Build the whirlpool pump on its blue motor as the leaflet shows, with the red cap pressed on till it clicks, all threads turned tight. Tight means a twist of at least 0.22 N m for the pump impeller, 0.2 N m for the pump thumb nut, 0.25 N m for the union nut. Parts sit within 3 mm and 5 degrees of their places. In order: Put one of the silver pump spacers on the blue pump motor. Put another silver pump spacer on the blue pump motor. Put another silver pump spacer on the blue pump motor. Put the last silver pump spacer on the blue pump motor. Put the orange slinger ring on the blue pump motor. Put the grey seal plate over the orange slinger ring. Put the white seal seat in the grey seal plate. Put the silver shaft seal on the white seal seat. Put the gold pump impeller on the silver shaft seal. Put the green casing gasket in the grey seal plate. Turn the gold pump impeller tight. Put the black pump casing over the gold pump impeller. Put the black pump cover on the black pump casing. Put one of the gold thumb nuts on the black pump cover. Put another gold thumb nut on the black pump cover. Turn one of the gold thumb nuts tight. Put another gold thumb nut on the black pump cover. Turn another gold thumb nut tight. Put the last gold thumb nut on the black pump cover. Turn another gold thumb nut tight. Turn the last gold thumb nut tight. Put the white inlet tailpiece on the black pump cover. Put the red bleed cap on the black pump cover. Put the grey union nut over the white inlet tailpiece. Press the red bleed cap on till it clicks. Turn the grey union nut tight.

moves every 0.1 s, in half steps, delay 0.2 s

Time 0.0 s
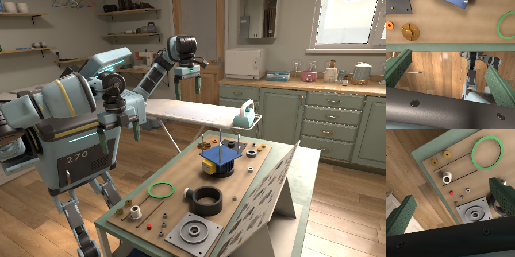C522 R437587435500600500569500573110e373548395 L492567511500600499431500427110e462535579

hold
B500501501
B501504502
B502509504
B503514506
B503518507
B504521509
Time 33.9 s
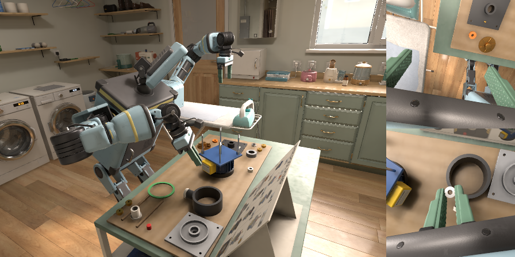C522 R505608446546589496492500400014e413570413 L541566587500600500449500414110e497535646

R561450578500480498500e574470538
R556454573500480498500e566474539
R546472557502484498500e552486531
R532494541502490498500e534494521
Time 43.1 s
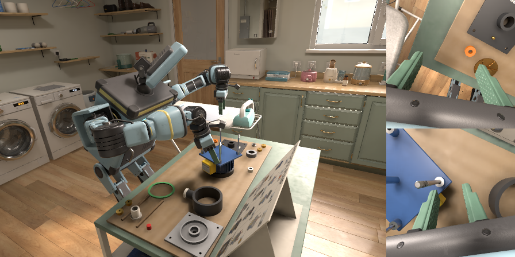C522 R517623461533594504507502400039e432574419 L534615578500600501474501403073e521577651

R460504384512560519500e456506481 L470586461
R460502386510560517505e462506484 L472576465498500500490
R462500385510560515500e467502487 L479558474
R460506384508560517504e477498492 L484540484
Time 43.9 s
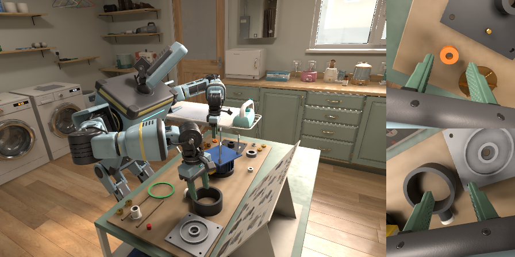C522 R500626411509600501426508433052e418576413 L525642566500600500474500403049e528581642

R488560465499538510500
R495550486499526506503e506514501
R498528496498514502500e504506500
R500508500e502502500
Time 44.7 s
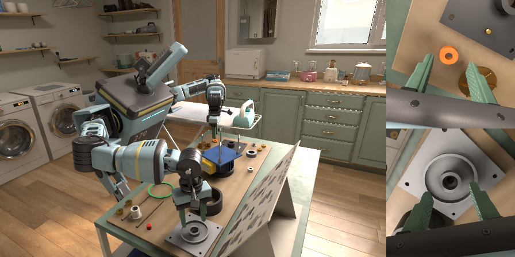C522 R495639399500600500406500466055e419581412 L525642566500600500475500403049e528581643

L500522502
L501540506
L501542506e500508500
L500534502500500500469
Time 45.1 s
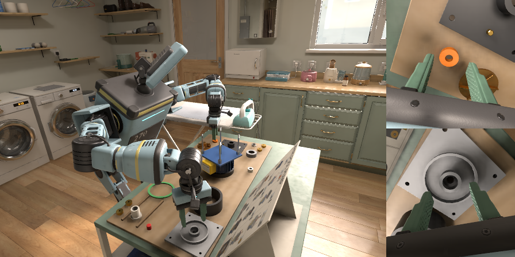C522 R495639399500600500406500465055e419581412 L525646566500600500475500403049e528583643

L500518500
hold
L500500500
L500496500
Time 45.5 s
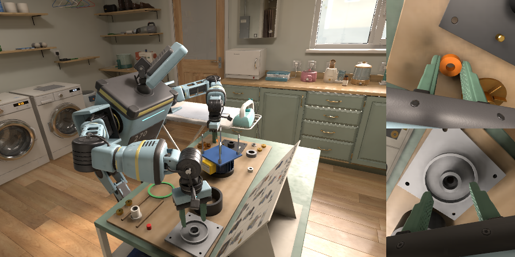C522 R495639399500600500406500465055e419581412 L525651567500600500475500403030e529583643

L500478500
L500456496500502500500
L500432480500510500500
L500418460500516500500
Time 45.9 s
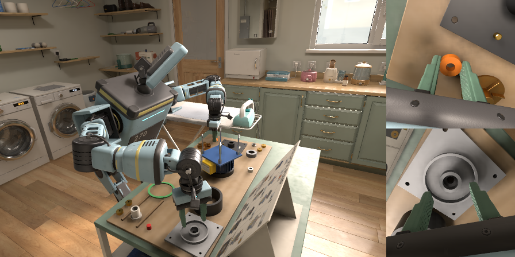C522 R495639399500600500406500465055e419581412 L525646567500600500474500403030e528582643

L500416440502518500500
L500418424502520500500e524444419
L499418418500522500500e517442416
L499418416498522500500e512450418
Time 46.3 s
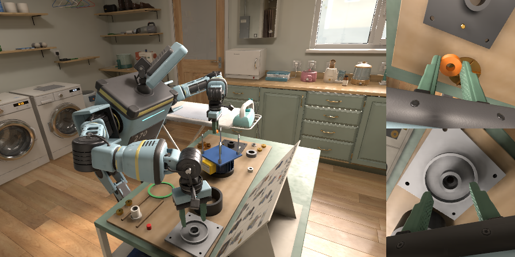C522 R495639399500600500406500465055e419580412 L525628554500600501461501408030e533572630

L499420418500520500500e506452419
L499422416500520500500
L501426411500522500500
L500436405500522500500
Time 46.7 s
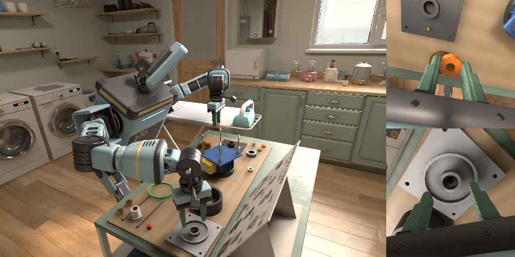C522 R495639399500600500406500465055e419580412 L525609536500600500446500416030e534561611

L499456398498520500500
L498478390498520500500e483484393
L500498387500520498500
L498514390500520498500
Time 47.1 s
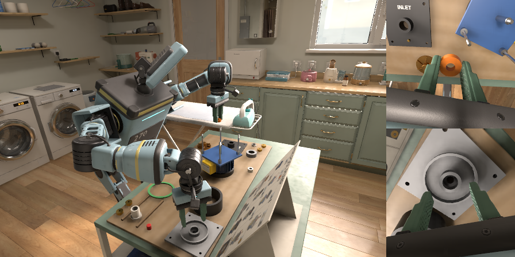C522 R495639399500600500406500465055e419581412 L525599513499600500433500426030e532556589

L498528408498518498500
L501536432498514498500
L502540462500510500500
L503540486500508500500
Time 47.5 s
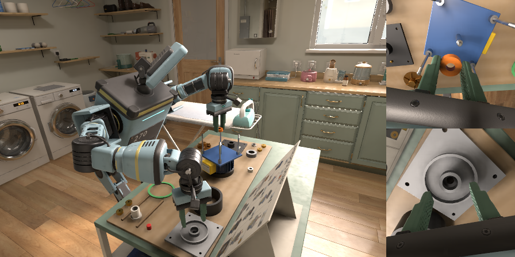C522 R495639399500600500406500465055e419581412 L525604493500600500424500435030e528559569

L502526496e502504502
Le500498504
hold
hold
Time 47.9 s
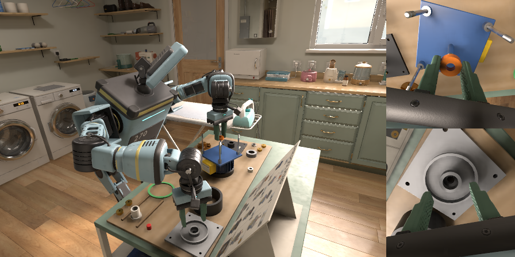C522 R495639399501600500406500465055e419580412 L525609491500600500422500438030e528561567

R502522498500500502500 L502510502
R502542496 L502522502498500500500
R500546496 L502530500
R500536498500500500470 L500530500
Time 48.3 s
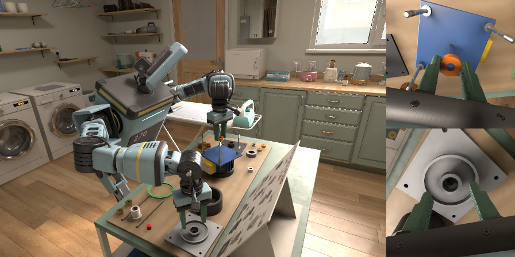C522 R495644398499600500406499465055e420583413 L525612491500600500422500438030e529563568

R500520500 L498532500
L500534500
R500500500 L500544500
L500552500e506518499
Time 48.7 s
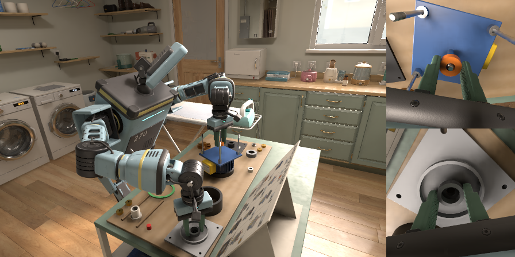C522 R495649398499600500406499465037e421585412 L525619491500600499422500438030e530567568

L500542502
L500526500
L500514500
hold
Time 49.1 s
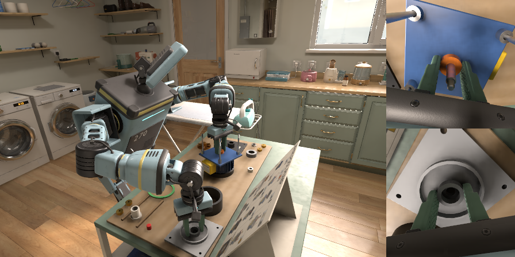C522 R495649398499600500406499465037e421585412 L525628491500600499422499438030e532570568

hold
L500502500500500500512
hold
hold
hold
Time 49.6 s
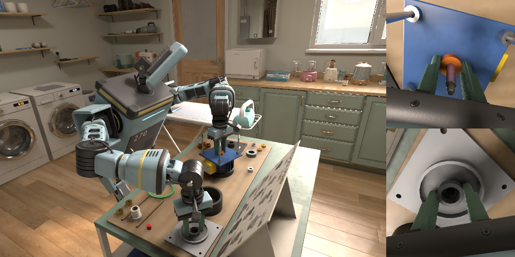C522 R495649398499600500406499465037e421585412 L525628491500600499422500438041e532571568

R500488500 L500486500
R500468500500498500500 L500464500
R503436506500490498500e498470500 L500436502
R503408514500480500500e497458506 L502410502
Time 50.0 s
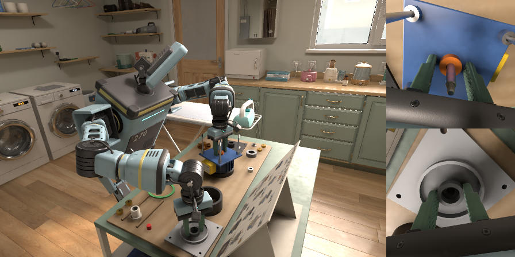C522 R495647398499600500406499465037e420584412 L525626491500600499422500438042e531569568

R507394527500472500500e501456508 L511406507
R511396545500470500500e507454511 L524422514502498502500
R516402561500468500500e514456515 L544458521502486502500
R518410573500468502500e520460518 L564500532500468500500
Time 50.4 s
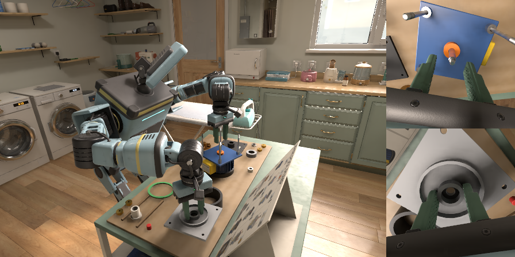C522 R496627403500600500413500450037e421574414 L527608492500600499422500438042e529561569

R520412578500468500500e526456521 L577532540500454498500
R521414580500468500500e527456525 L583558546500446500500
R521416580500468500500e531458529 L585568545500442500500
R523422584502468500500e534460533 L585572543500440498500
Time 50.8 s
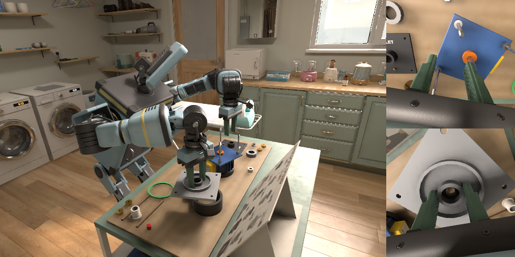C522 R500607419500600500428500430037e426565419 L541610499500600500441500419042e533564576

R524434592502468500500 L583572544500442498500
R525448600500470500500 L585572545500442500500
R527464606500470500500 L583568544500442498500e512530517
R530482611500468500500e549480543 L579566542500446498500e507528511
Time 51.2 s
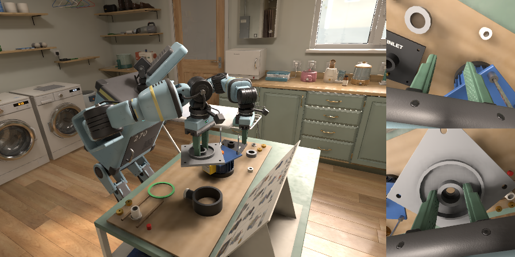C522 R505591438500600500447500415037e434557426 L560625509500600500483500402042e537572583

R528494614500468500500e547484545 L564554533500456498500
R528496614500468500500e549488549 L547538525500468498500
R526500612502468500500e552490553 L528522515500480500500
R526500610502468500500e550494555 L511508505500492500500
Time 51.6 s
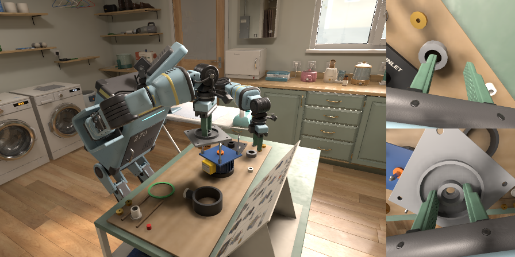C522 R511588463500600499470499405037e444554437 L576639518500600500520500402042e538578585

R524512596500472500500e546502552
R518530575500476500500e536510536 L500498500
R511542547502482500500e524518516
R504542520502486500500e510518499
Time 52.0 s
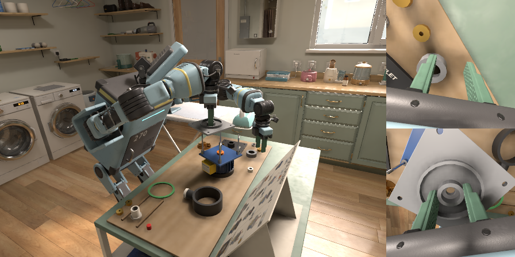C522 R516590486500600499492499400037e454554448 L578641519500600500526500404042e539579584

R500532504500492500500
R500514500
hold
hold
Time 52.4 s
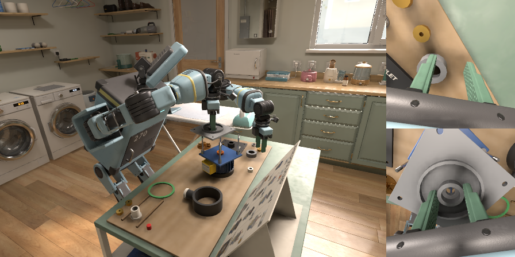C522 R517598490500600500501500400037e456557447 L578641519500600500526500403042e539579584

hold
R520498498500504500500
R538500498500508500500
R538506500500506500500
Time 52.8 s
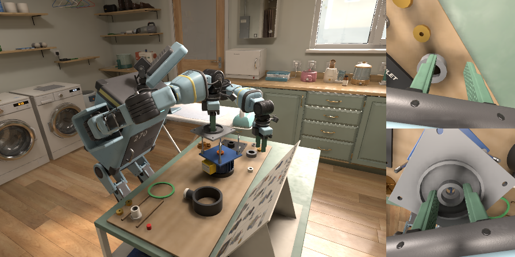C522 R519598490500600500500500400037e457557448 L578640519500600500526500403042e539579584

R530508501500504498500
R516510500
R504512500
R500514498
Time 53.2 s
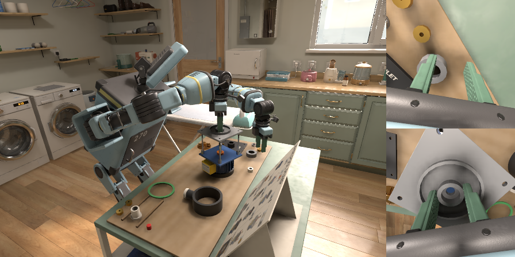C522 R526600490500600500496500400037e460559453 L578641519500600500526500403042e539579584

R500514500
R500518500
R498522500
R498522500
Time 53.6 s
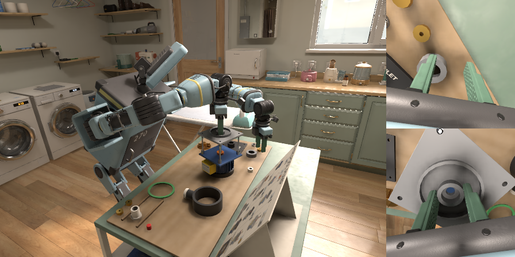C522 R526604490500600500496500400037e460561451 L578641519500600500526500403042e539579584

R500518500e500502498
R500510500
hold
hold
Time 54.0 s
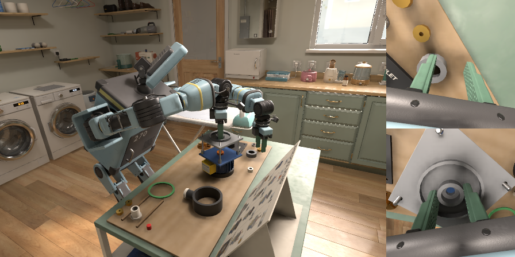C522 R526608490500600500496500400037e460562451 L578641519500600500526500403042e539579584

hold
R500520500
R500542500
R500554500
R500552500
